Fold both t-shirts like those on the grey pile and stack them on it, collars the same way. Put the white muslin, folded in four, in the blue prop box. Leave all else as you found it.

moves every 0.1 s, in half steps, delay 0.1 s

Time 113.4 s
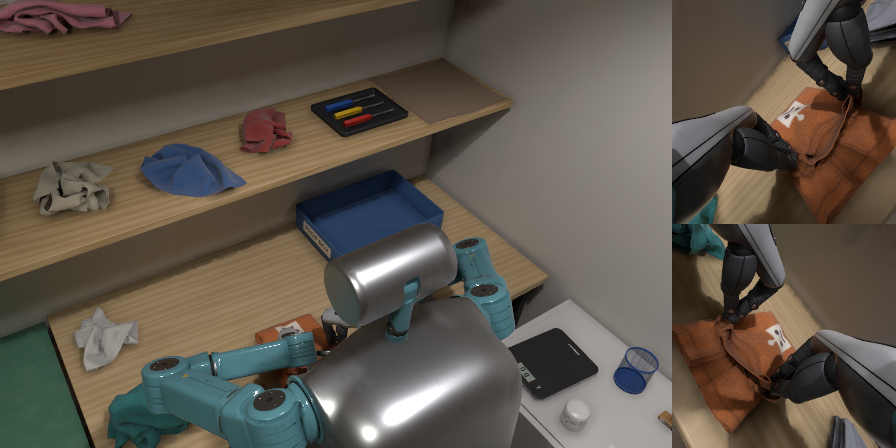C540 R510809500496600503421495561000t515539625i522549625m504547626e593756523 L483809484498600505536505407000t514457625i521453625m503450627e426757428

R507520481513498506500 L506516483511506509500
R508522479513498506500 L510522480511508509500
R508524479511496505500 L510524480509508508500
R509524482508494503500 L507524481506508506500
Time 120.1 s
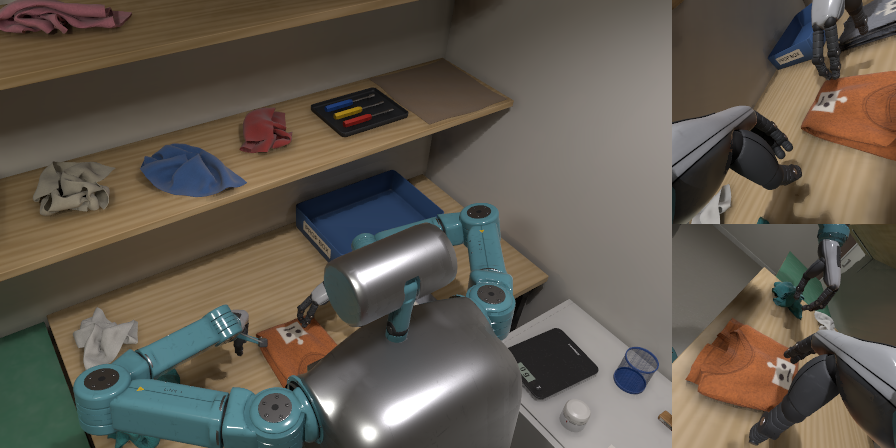C540 R504798510500600500405500467096t515487623i521605625m504606626e595733529 L453793482500600500500500400022t515472625i521434626m504435626e408729401

R480510487500474500500e467504503 L486500508500498500500
R479510489500476500500e468508501 L484500506
R481510488500476500500 L484500506500498500500
R480510487500474500500 L484500506
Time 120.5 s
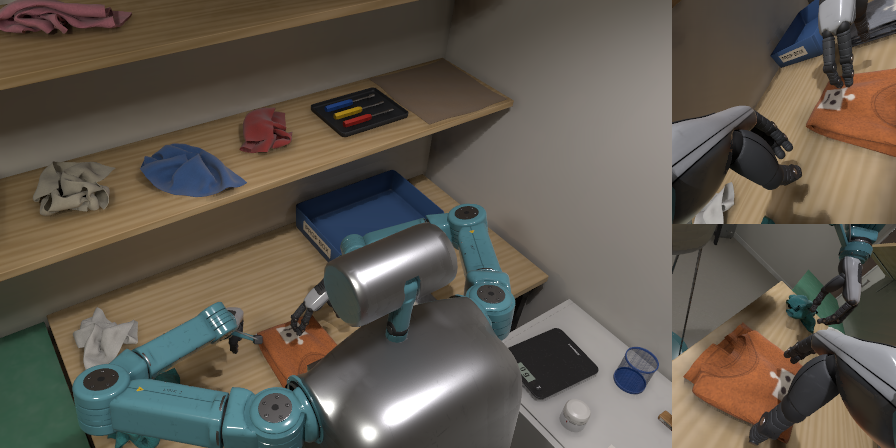C540 R499800507500600500413500450096t515487623i521605625m504606626e588735529 L450792483500600500501500400022t515472625i521434626m504435626e408728401

R480510487500474500500 L484500506500498500500
R480510487500476500500 L481500507
R481512485500476500500 L481500507500496500500
R481512485500476500500 L482500505
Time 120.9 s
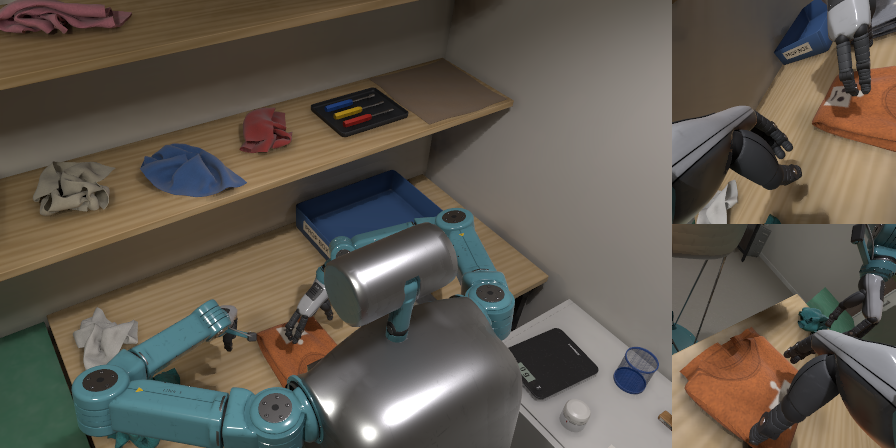C540 R495803504500600500424500435096t515487623i521605625m504606626e581738529 L446792485500600500503500400022t515472625i521434626m504435626e408728400

R483514486500478500500 L482500505500498500500
R485516490500478500500 L482500505500498500500
R487516491500478500500 L484500506500498500500
R488516492500478500500 L483500508500498500500
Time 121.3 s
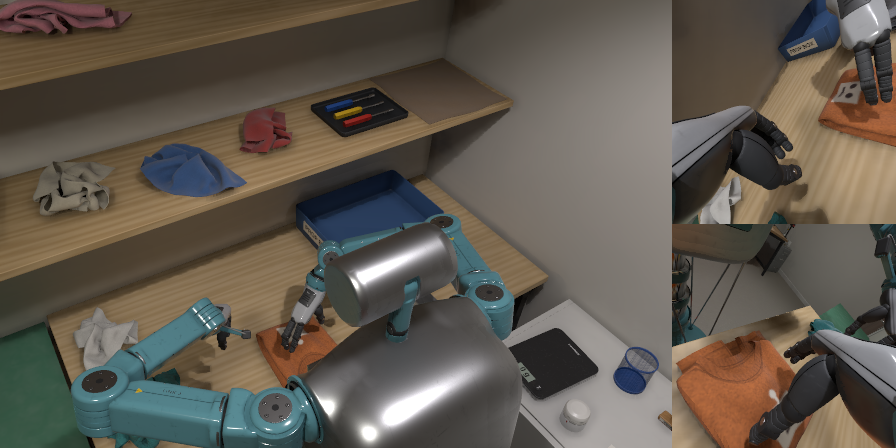C540 R491806502500600500436500423096t515487623i521605625m504606626e574742527 L442792486500600500505500400022t515472625i521434626m504435626e408728400

R491520492500480500500 L484500506500498500500
R493520496500482500500 L486500508
R495524497500488500500 L486500508
R497530498500494500500e487510494 L486500508
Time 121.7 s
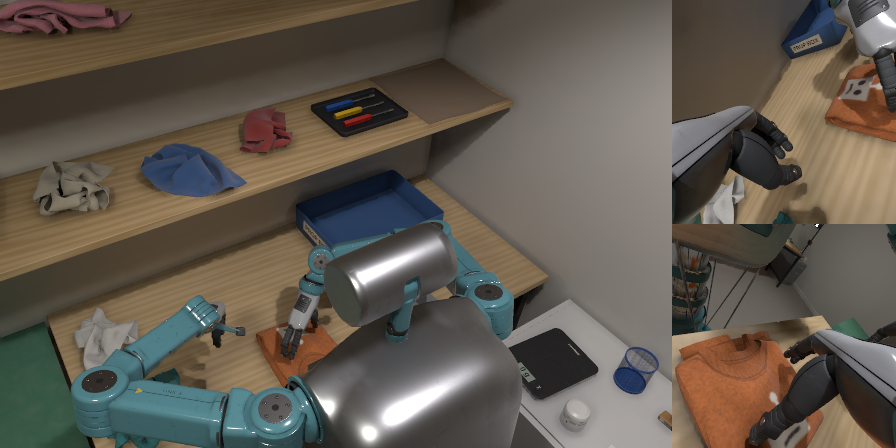C540 R490810500500600500448500415096t515487623i521605625m504606626e568745525 L439792488500600500506500400022t515472625i521434626m504435626e408728400

R498536499 L487500506
R498536499 L488500507
R498524499
R500508500
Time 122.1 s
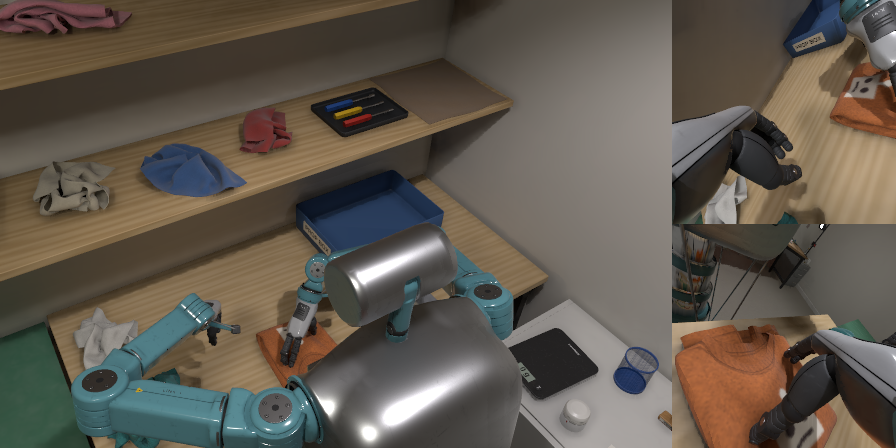C540 R489817500501600499449500414096t515487623i521605625m504606626e566748524 L436792489500600500506500400022t515472625i521434626m504435626e408728400

hold
hold
L500500500
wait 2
R500504500
R500510500
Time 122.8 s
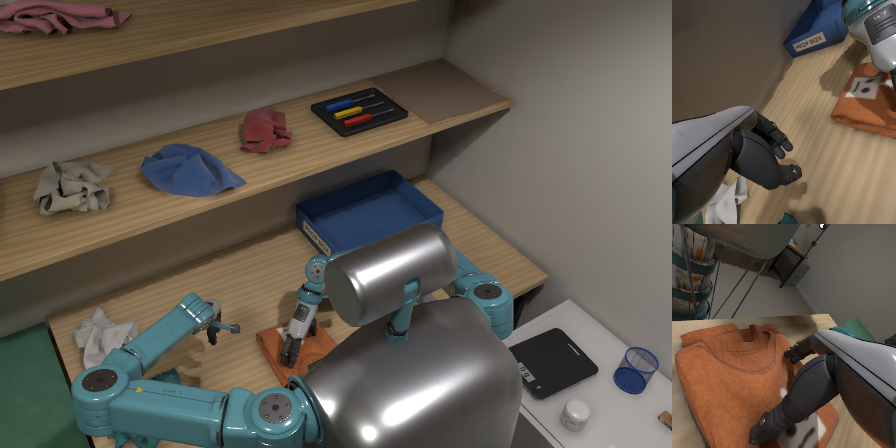C540 R489818500500600500449500414096t515487623i521605625m504606626e566749524 L436792489500600500506500400022t515472625i521434626m504435626e408728400

R500510500
R500506500
R500504500
Rm500500499
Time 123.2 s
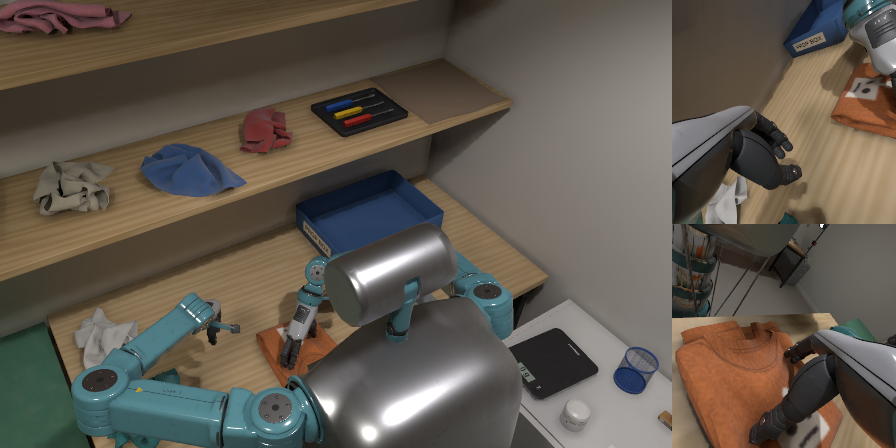C540 R489819500500600500449500414096t515487623i521605625m504606626e566750523 L436792489500600500506500400022t515472625i521434626m504435626e408728400

hold
R500502500
Rt501500500
R500502500
hold
Rm500500501
Rt500501500
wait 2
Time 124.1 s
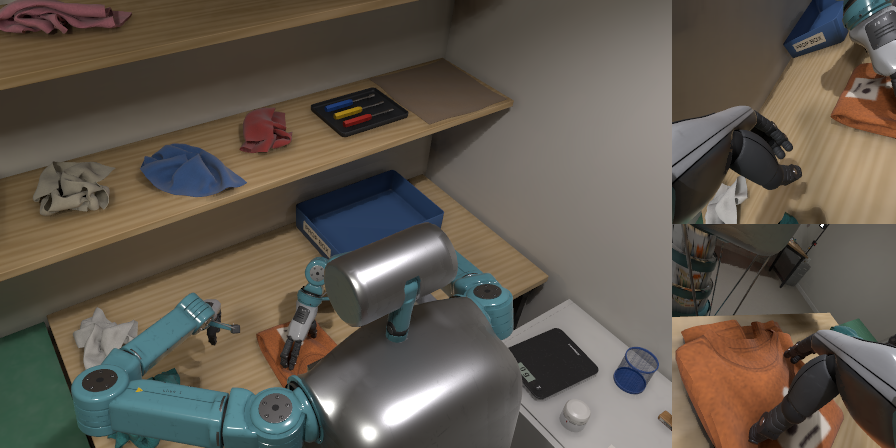C540 R489820500500600500449500414096t515488623i521605624m504607626e566750523 L436792489500600500506500400022t515472625i521434626m504435626e408728400

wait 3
R499502502500504500500t501501500
R497502505500512500500t501502500
R496502510502518501500t501503500m500499500
R495502511502520501500t500503501
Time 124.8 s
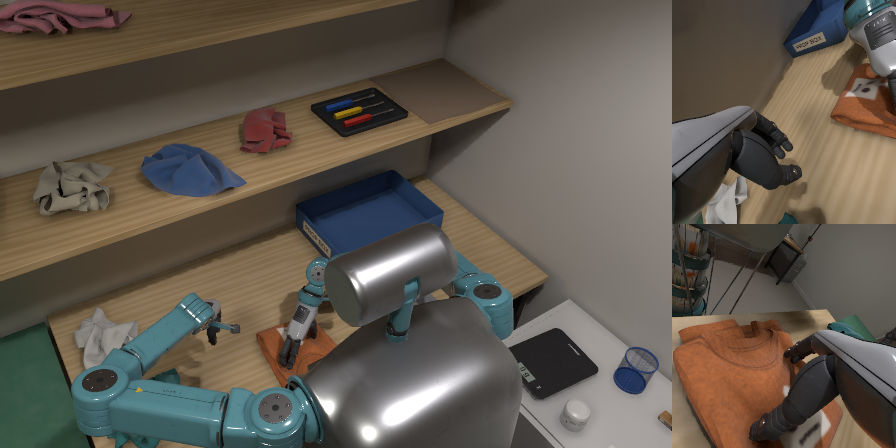C540 R489820501500600500445500417096t516490623i521605624m504607626e566750523 L436792489500600500506500400022t515472625i521434626m504435626e408728400

R495502511500522500500t500503501
R495502511500524500500
R495504511500526500500
R494504513500528500500
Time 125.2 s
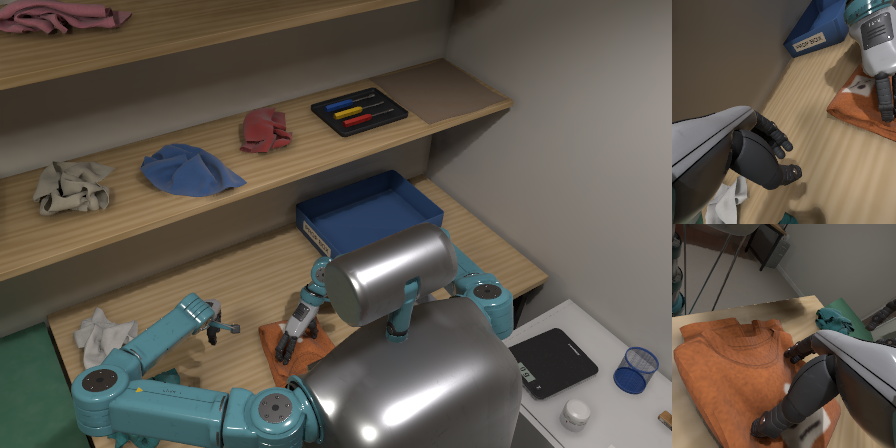C540 R488820503500600500431500427096t516493624i521605624m504606625e569750524 L436792489500600500506500400022t515472625i521434626m504435626e408728400

R495502511500528500500
R495502511501528498500
R495504511501528498500
R495504511500530500500t501499499i500502499
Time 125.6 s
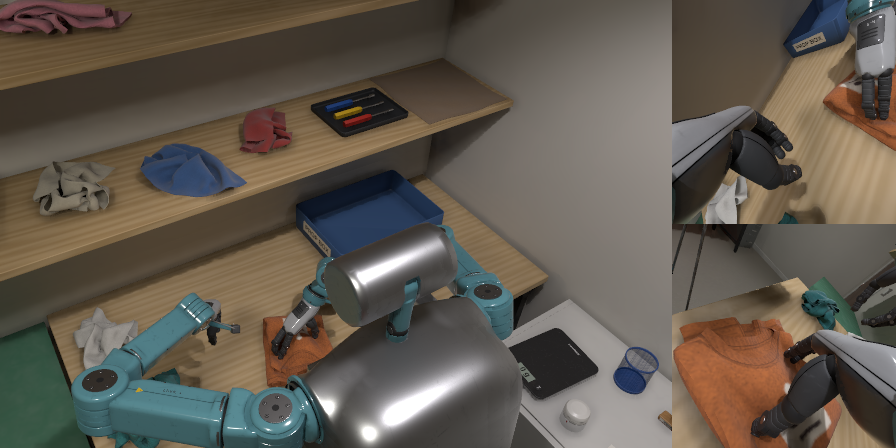C540 R487820505500600500418500443096t516493624i521605624m504606625e572749525 L436792489500600500506500400022t515472625i521434626m504435626e408728400

R497502512502530501500
R498502511500528500500t501500500m499499500
R496504510500526500500i500503499
R496504510501526498500i500504499
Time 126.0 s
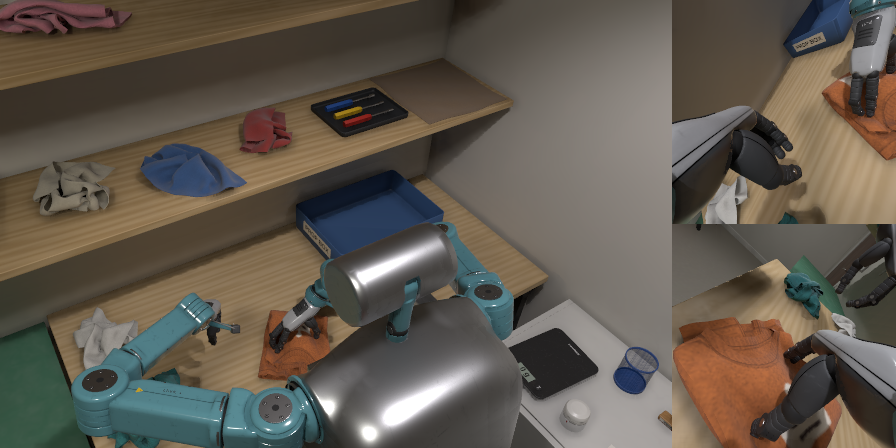C540 R486820507500600500408500461096t516492623i521604625m504606625e573747526 L436792489500600500506500400022t515472625i521434626m504435626e408728400

R497504508501524498500
R497504508500524500500
R498504506500522500500i500502499
R498502506501518498500t500501500m499499500
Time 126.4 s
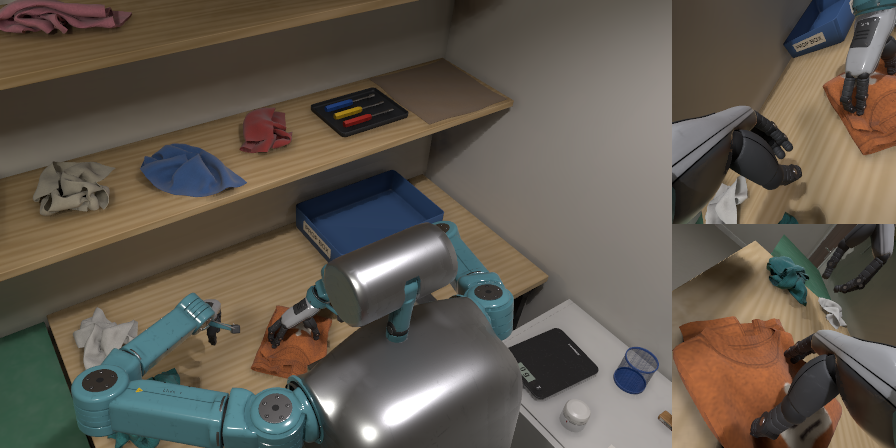C540 R485820509499600500402499478096t516492623i521606624m504607625e574746526 L436792489500600500506500400022t515472625i521434626m504435626e408728400

R500502504501512498500
hold
Rt500500499
R500504500t500499500
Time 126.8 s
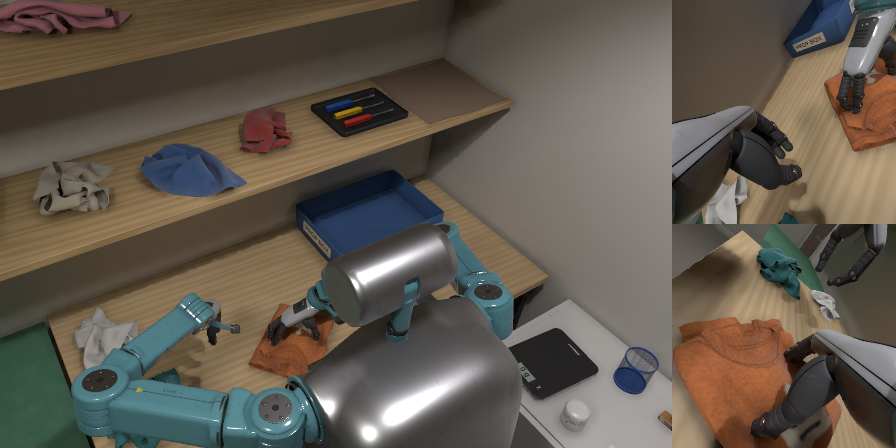C540 R485820510500600500401500485096t516493623i521605624m504606625e575747526 L436792489500600500506500400022t515472625i521434626m504435626e408728400

Rt500499500
Rt500501501i501504499
Rm500500501
hold
hold
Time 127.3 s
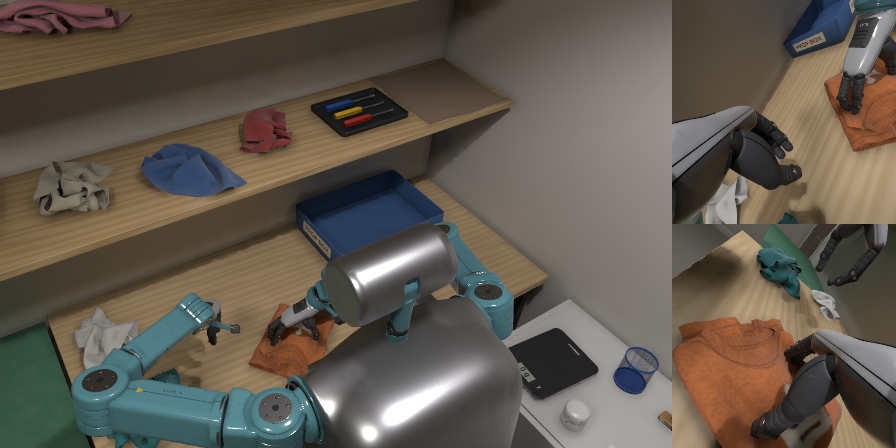C540 R485820510500600501401500485096t516492623i522607624m504606625e575747526 L436792489500600500506500400022t515472625i521434626m504435626e408728400

Ri500499500
Ri499498501
hold
Rt501500500
hold
Ri500499501
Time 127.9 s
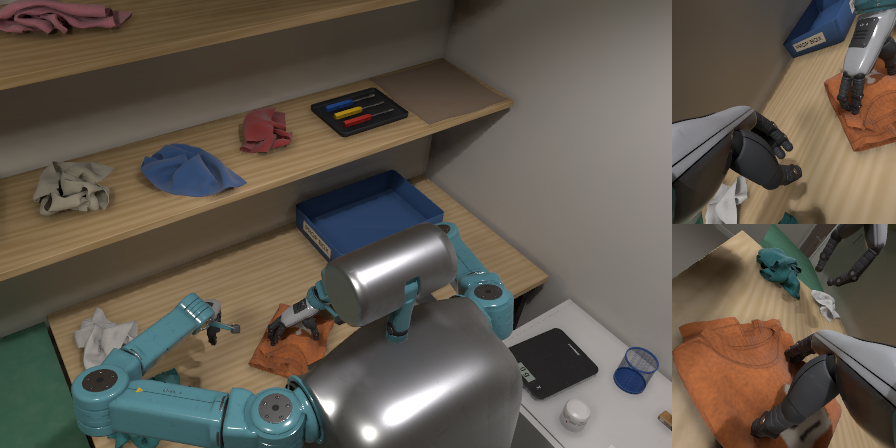C540 R485820510500600501401500485096t516492623i521607624m504606626e575747526 L436792489500600500506500400022t515472625i521434626m504435626e408728400

Rm499500500
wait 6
Rm500501500
Rm500501499
Ri500502499
hold
hold
hold
hold
Ri501504499m500501501
hold
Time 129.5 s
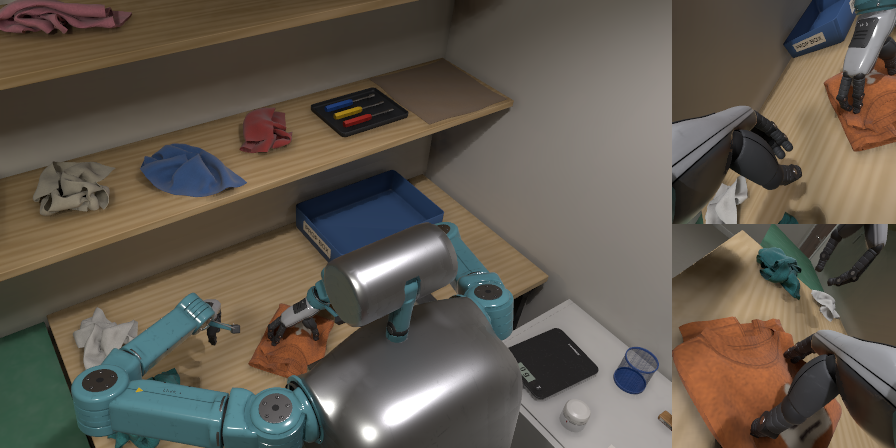C540 R485820510500600501401500485096t516492623i521604625m504606625e575747526 L436792489500600500506500400022t515472625i521434626m504435626e408728400

hold
Rm499500500
hold
Ri499499501
hold
